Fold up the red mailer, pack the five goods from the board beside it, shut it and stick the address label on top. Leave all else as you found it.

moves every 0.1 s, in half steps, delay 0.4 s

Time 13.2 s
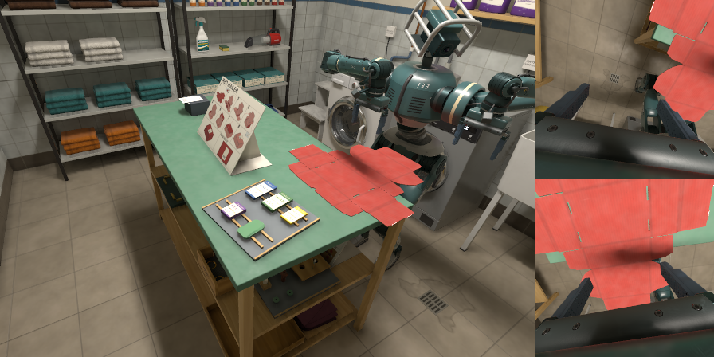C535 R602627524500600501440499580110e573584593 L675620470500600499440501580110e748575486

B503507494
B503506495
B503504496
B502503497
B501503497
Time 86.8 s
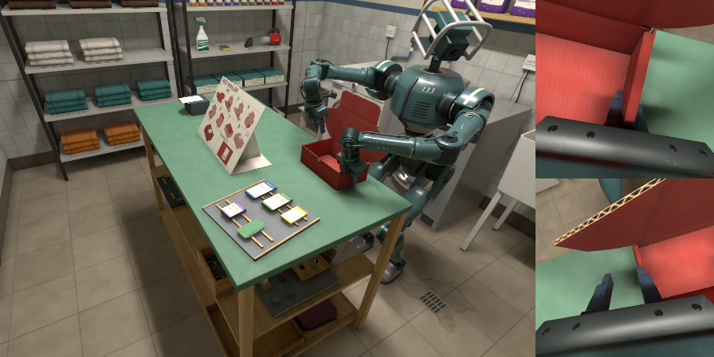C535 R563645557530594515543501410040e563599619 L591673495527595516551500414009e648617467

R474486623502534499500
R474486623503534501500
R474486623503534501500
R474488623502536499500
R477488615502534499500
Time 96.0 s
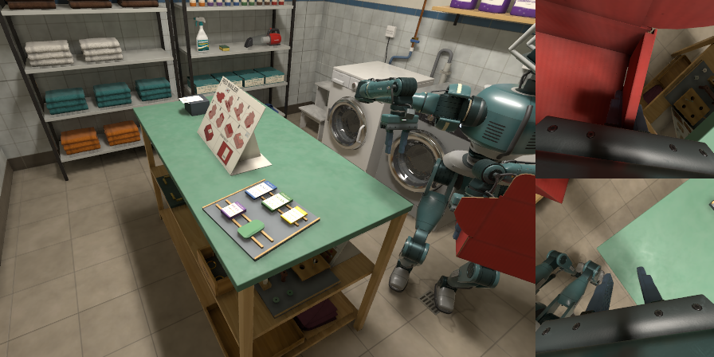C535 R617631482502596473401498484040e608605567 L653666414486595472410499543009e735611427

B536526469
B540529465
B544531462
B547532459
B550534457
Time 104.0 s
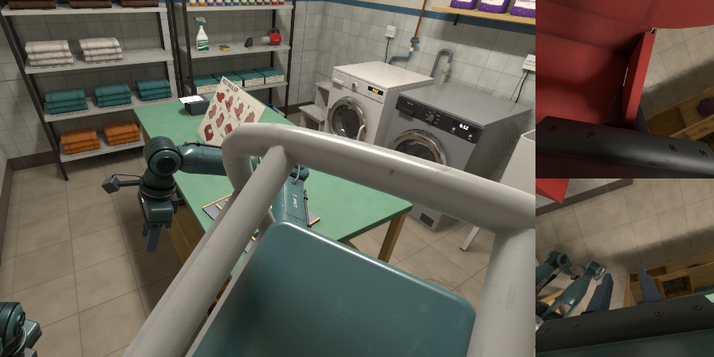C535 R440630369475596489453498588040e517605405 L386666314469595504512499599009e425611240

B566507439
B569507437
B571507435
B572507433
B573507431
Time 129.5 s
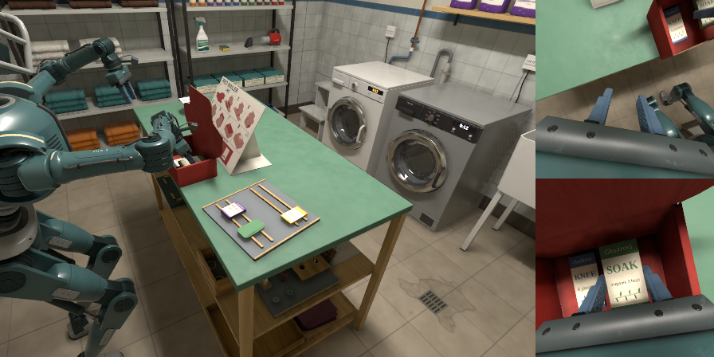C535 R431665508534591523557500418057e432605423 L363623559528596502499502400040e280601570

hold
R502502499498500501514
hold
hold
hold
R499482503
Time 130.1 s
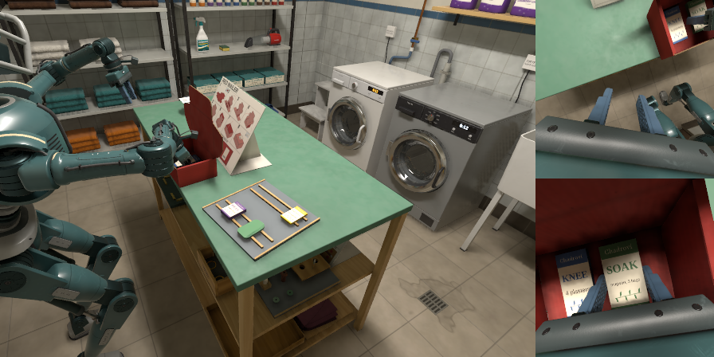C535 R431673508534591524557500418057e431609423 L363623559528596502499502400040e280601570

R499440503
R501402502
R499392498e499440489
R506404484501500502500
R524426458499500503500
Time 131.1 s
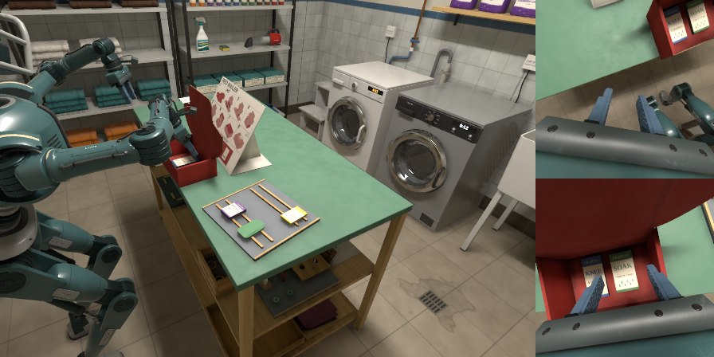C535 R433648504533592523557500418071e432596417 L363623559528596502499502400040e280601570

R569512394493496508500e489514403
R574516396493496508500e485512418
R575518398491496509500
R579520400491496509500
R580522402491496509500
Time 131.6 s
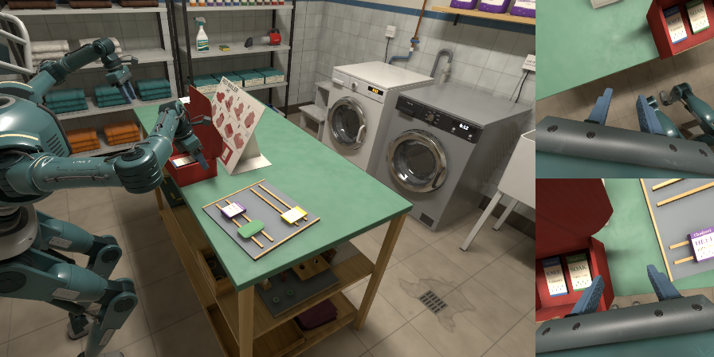C535 R449646476528594520559500419071e434597389 L363623559528596502499502400040e280601570

R579522400492496511500
R579520400492496511500
R579520400491496509500e491502482
R579520400491496509500e497500495
R564514421494496505500e500504500
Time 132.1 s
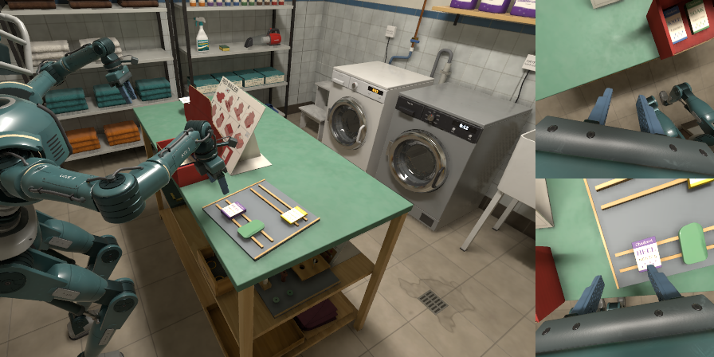C535 R469651449519597515563500422071e430602371 L363623559528596502499502400040e280601570

R531510459e500500500
Re500498500
hold
hold
R514524507498496501503
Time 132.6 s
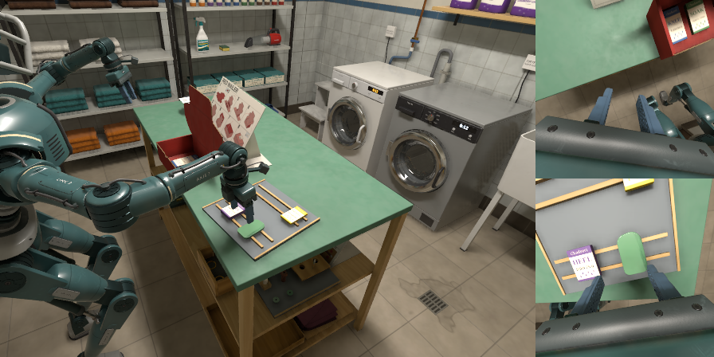C535 R489656423509599509565501424071e428603367 L363623559528596502499502400040e280601570

R526546512500492500500
R523556511500494500500
R517550507500496500500
R509544505
R504536503
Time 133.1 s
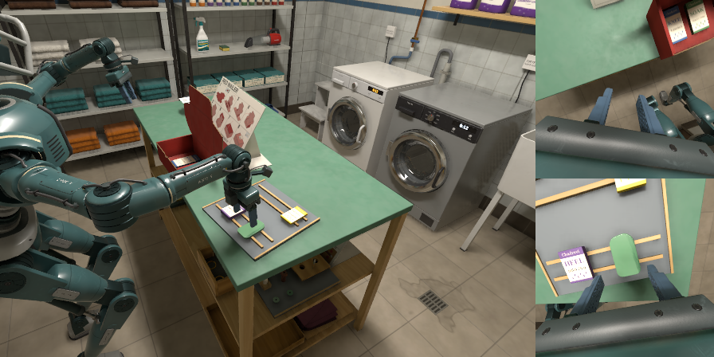C535 R491658422509599508567500425074e429604368 L363623559528596502499502400040e280602570

R500522500
hold
R500500500
hold
R500500500500500500472
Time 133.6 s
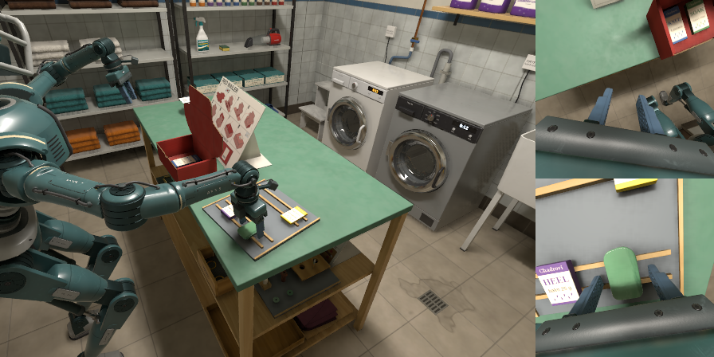C535 R495671424509599508569500428074e431608373 L363623559528596502499502400040e280602570

hold
hold
hold
hold
hold
hold
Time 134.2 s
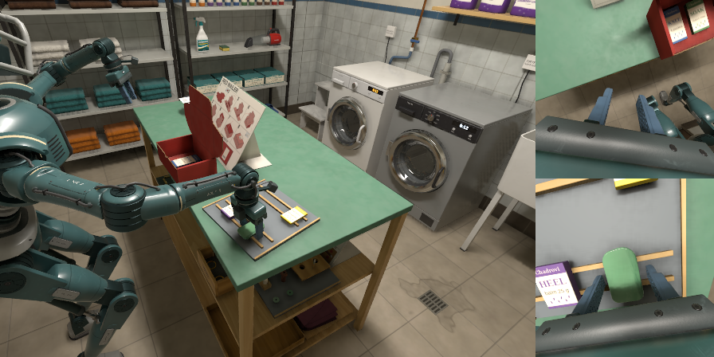C535 R495672424509599508569500428063e431609373 L363623559528596502499502400040e280602570

R500500500500500500494
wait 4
R500462500
R496428506
R474422530
R450438553500504500500e500472500
R433456574500506500500e500474504
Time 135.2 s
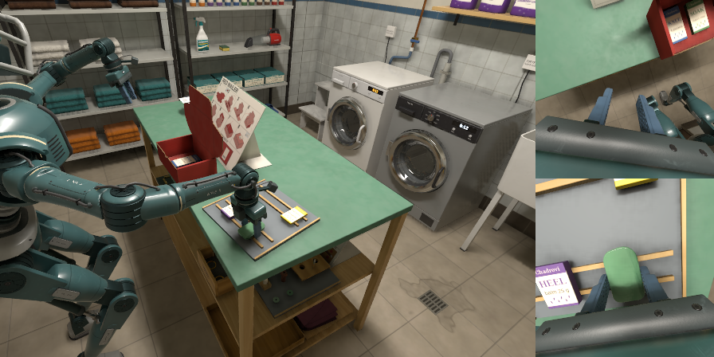C535 R495672424508599508569500428050e431609373 L363623559528596502499502400040e280602570

R421470584500506500500
R417478591501506502500
R417478591501506502500
R417478591501506502500
R417476591501506502500e511484550
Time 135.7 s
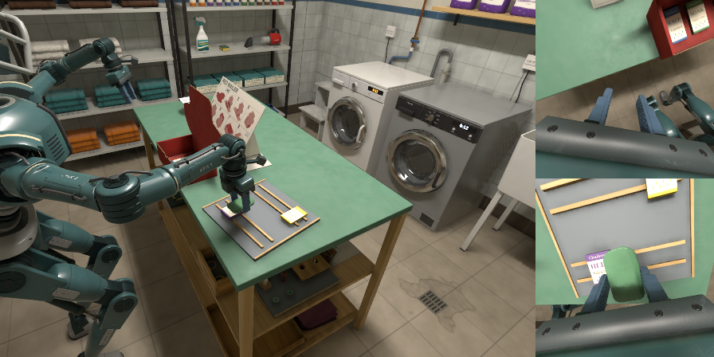C535 R484655436510599508567500426050e430602373 L363623559528596502499502400040e280601570

R417478591501506502500e510476562
R418480592500506500500
R421484595500504500500
R428486601500504500500
R432494603
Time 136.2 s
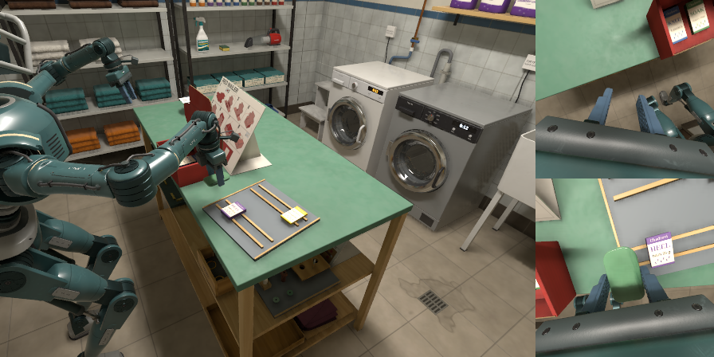C535 R462649461510599508563500422050e433599383 L363623559528596502499502400040e280601570

R435500606501502502500e488490601
R438500607503502501500e480490602
R438498607502502499500e472494604
R435498606502502499500e463498608
R437502605502502499500e455502606
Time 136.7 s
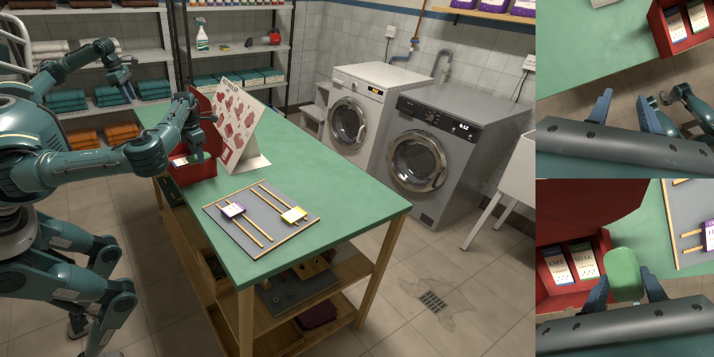C535 R442646487510599507560499420050e434596405 L363623559528596502499502400040e280601570

R444516596502502499500e452506594
R452534580500502500500
R472560549
R493580517
R503586501
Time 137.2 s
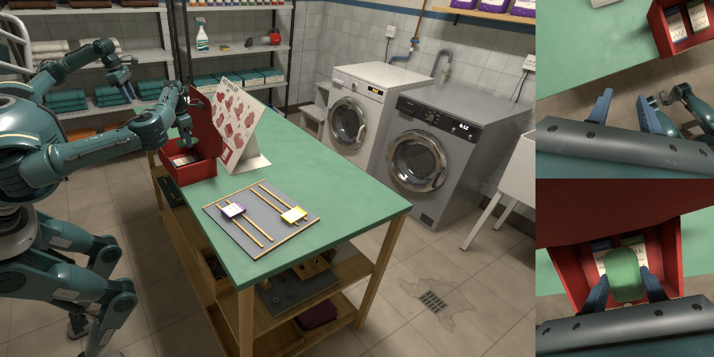C535 R425646516510599507558500418050e426594434 L363623559528596502499502400040e280601570

R504580498
R502562499
R500540500e500514500
R500518500
hold
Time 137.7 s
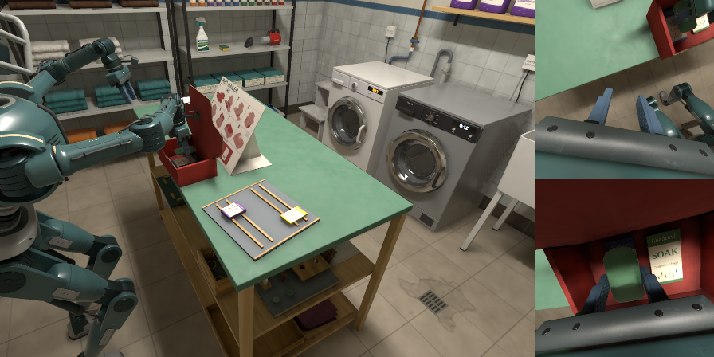C535 R420664524510599507557500418050e420603446 L363623559528596502499502400040e280601570

hold
hold
hold
R499500498500500500514
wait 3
R501476502
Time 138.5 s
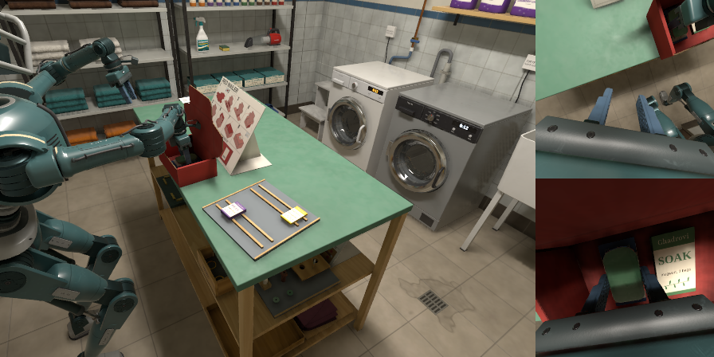C535 R420672524510599507557500418050e420607446 L363623559528596502499502400040e280601570

R501430502
R500394500
R501386497
R514408473e512450470
R541444432500500500500e539464433
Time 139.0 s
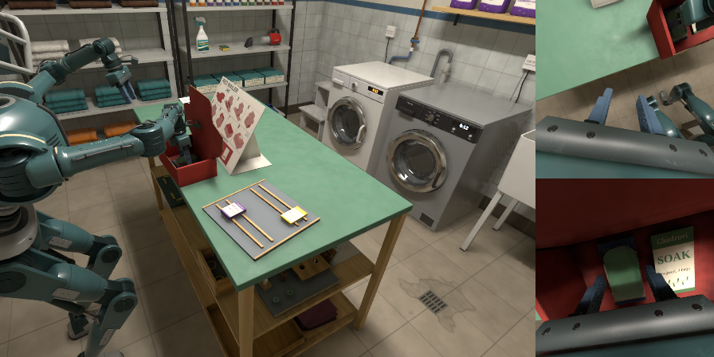C535 R420670524510599507557500418064e420607446 L363623559528596502499502400040e280601570

R560476398e556482398
R567494386501498502500e554496386
R568502383e544504384
R570504382498498501500e534508380
R572506382e523508385
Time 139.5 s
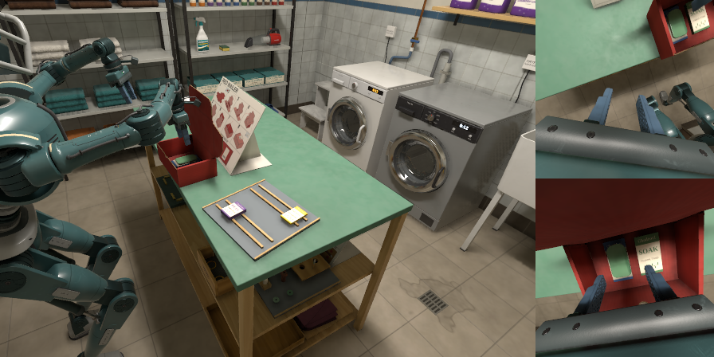C535 R424646518511599507557500418064e423594438 L363623559528596502499502400040e280601570

R570508382498498501500e514510389
R571512384500496500500e506514395
R575518387499494498500e498520399
R578528390497494499500e492522409
R581532395498494501500e488518424
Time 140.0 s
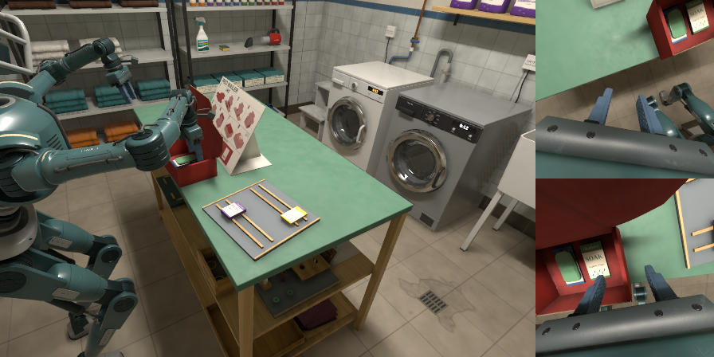C535 R442646487510599508558501419064e434595407 L363623559528596502499502400040e280601570

R582534397500492500500e485520427
R582532397500492500500e484516439
R562526417499494498500e488514457
R529514459e492508479
R507502492e498498496
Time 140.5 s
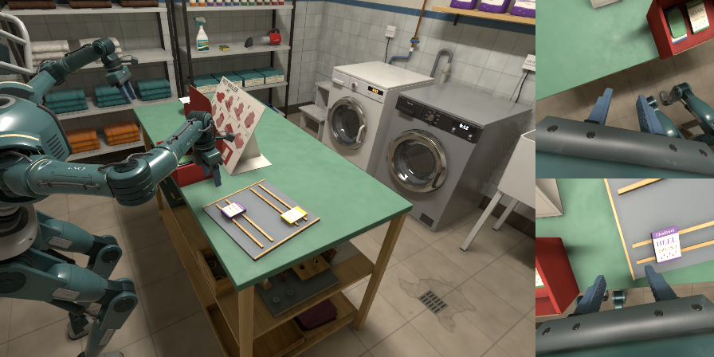C535 R462651457509599508562500422064e433600381 L363623559528596502499502400040e280602570

Re502502504
hold
hold
hold
R508524507500500500510
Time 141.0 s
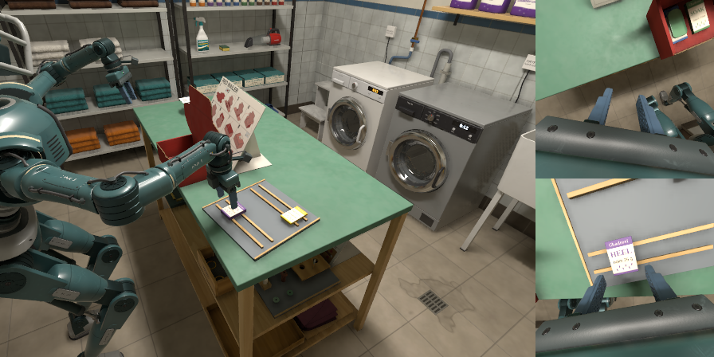C535 R475657440509599508566500425064e430602371 L363624559528596502499502400040e280602570

R518548514
R517558512
R511550510500498500500
R506542504
R501536502
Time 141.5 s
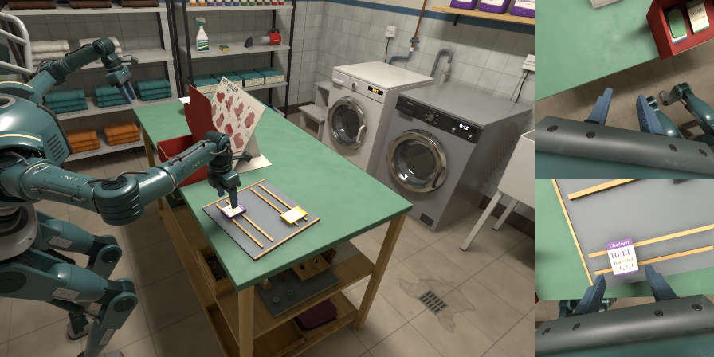C535 R475658441510599508566500425065e430603372 L363623559528596502499502400040e280601570

R500522500
hold
hold
hold
R501498502500500500473
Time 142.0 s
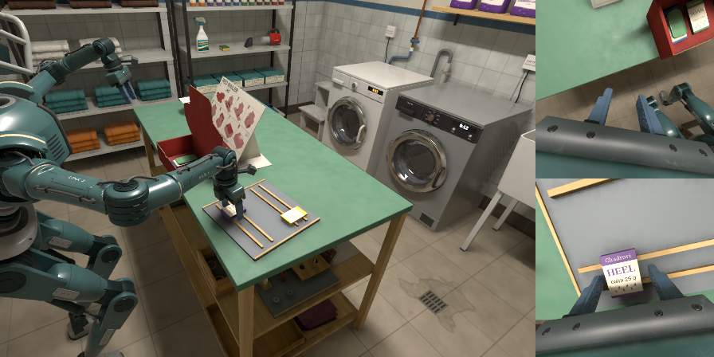C535 R478671443509599508566500425074e432608376 L363623559528596502499502400040e280601570

hold
R500500500
hold
hold
hold
R500500500500500500494
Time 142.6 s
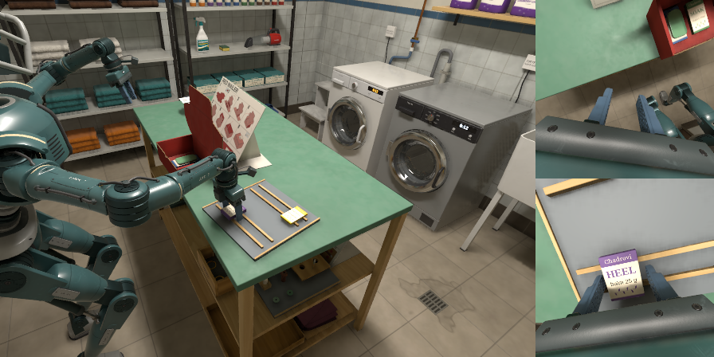C535 R478672443509599508567500425061e432608376 L363623559528596502499502400040e280601570

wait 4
R498462501
R494424507500502500500e500470500
R471416532500504500500e503466512
R444432560500504500500e505468524
R426448577500506500500
R415456587501508502500
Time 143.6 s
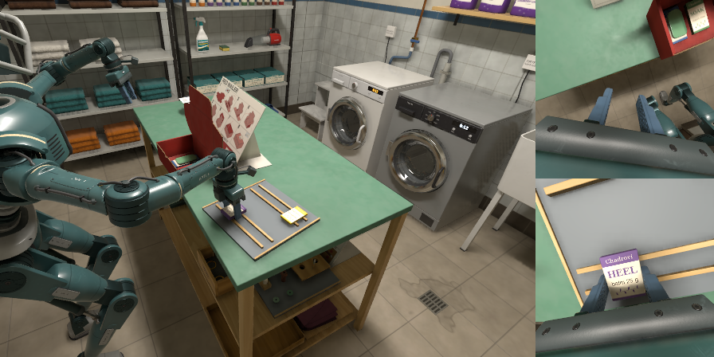C535 R478669443509599508567500425051e432607376 L363623559528596502499502400040e280601570

R411462593501508502500
R415468596500506500500e507474576
R420476602500506500500
R425484607
R429492611501504502500
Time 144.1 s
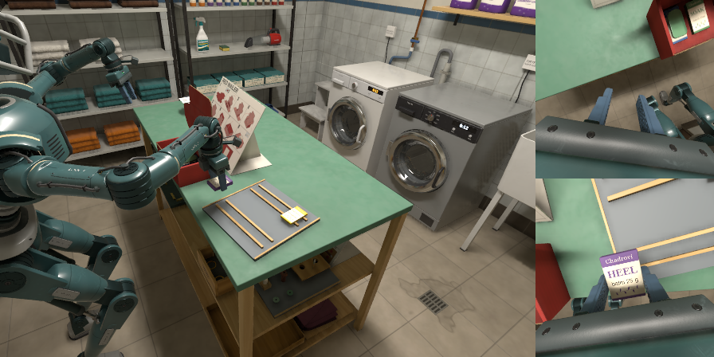C535 R463652459510599508563500422051e433600383 L363623559528596502499502400040e280601570

R433500614e484492612
R436508612500502500500e476496611
R443520603502502499500e471504602
R463550566e481522567
R484578527e495538527
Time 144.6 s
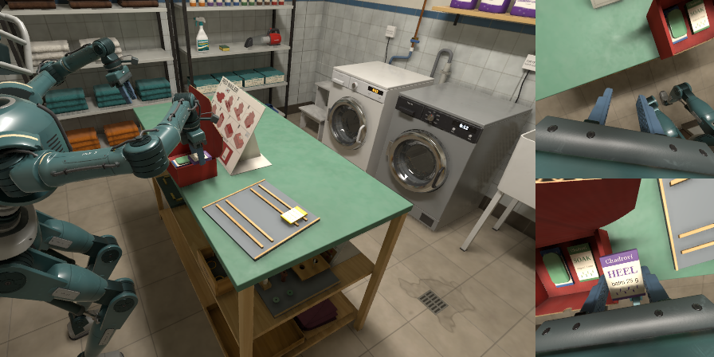C535 R442646487510599507558500419051e434595407 L363623559528596502499502400040e280601570

R498592505e503544505
R500588500500500500500
R502566499
R502542499
R502520499
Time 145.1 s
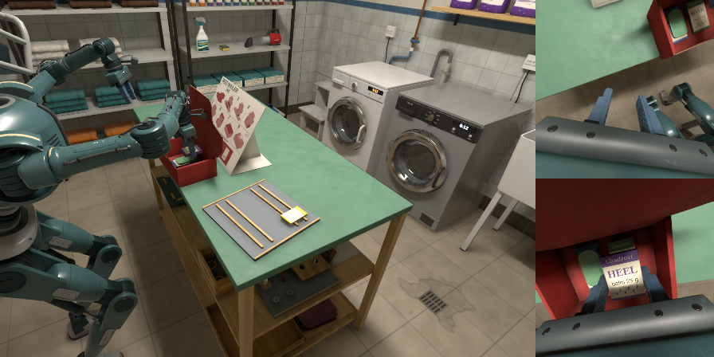C535 R430656508510599507557500418051e429599429 L363623559528596502499502400040e280601570

hold
hold
R500502500500500500514
hold
hold
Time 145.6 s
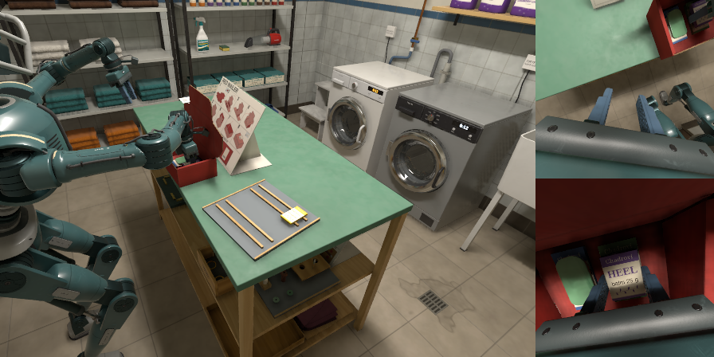C535 R430671508510599507557500418051e429607429 L363623559528596502499502400040e280601570

hold
R501494497
R501454497
R500408500
R501384497e497440495
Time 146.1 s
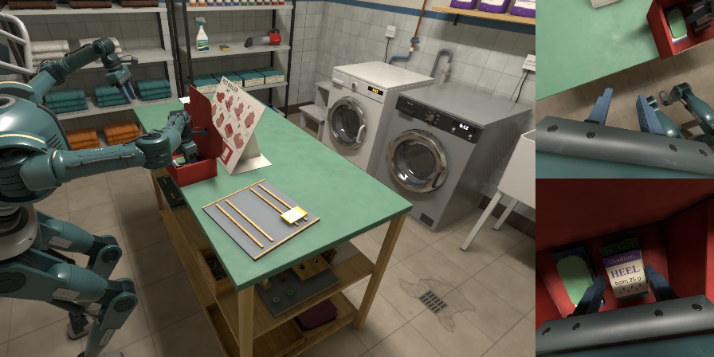C535 R430671508510599507557500418065e429607429 L363623559528596502499502400040e280601570

R503388488500496500500e499438483
R513410447504486498500
R521434404505476496500
R528450378506470495500
R528458374506468495500
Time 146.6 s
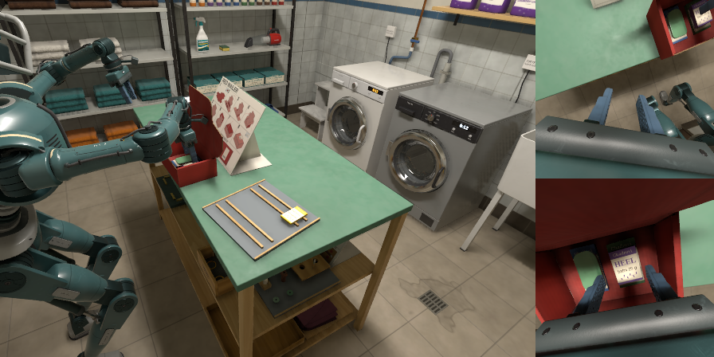C535 R431655508510599507557500418065e429599428 L363623559528596502499502400040e280601570

R528460372506466493500e503498357
R528460372504466494500e488498359
R529460371504468494500
R529462371505468496500
R528462369506466493500
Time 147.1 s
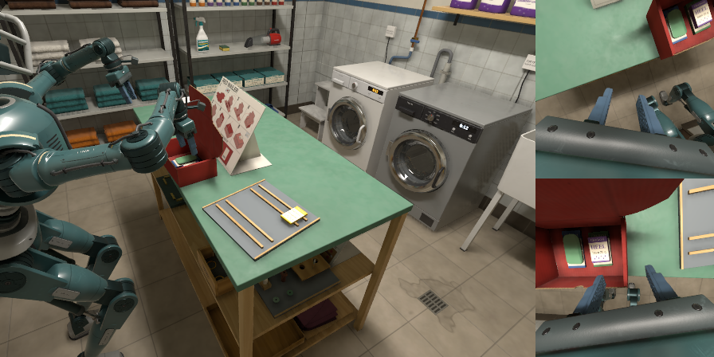C535 R436637484512598514573501432065e434592401 L363623559528596502499502400040e280601570

R526464379504468494500
R517478423503480496500
R505492473
R501500497
hold
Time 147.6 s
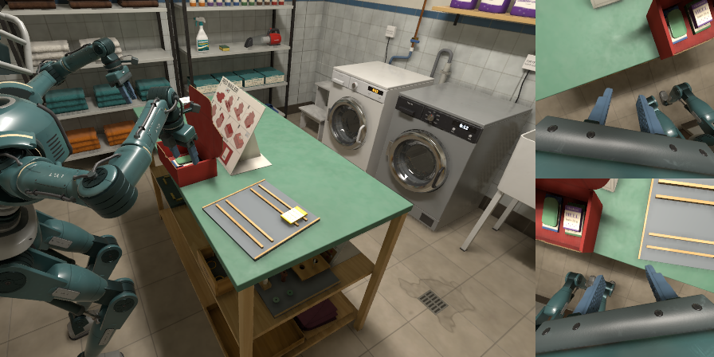C535 R443626450512596524590499457065e426595365 L363623559528596502499502400040e280601570

hold
hold
B500500505
B500500518
B500500536
